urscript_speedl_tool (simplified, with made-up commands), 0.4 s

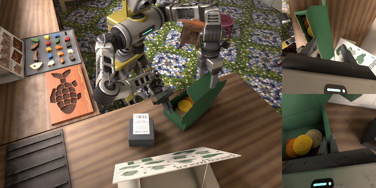R 154 803 557, 48 69 -54, -75 0 -66, 9. L 286 586 572, 13 98 -15, 30 -18 -94, 76. Base. Camera 867, 0 77 64, 100 0 0

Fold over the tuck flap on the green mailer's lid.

right: speedl(in_tool([0.000, 0.000, 0.000, 0.00, 0.00, 0.00]), a=5)
right: rq_move(254)
left: speedl(in_tool([0.010, -0.044, 0.117, 0.31, -0.08, -0.58]), a=5)
left: rq_move(78)
set_base([0.000, 0.000, 0.000])
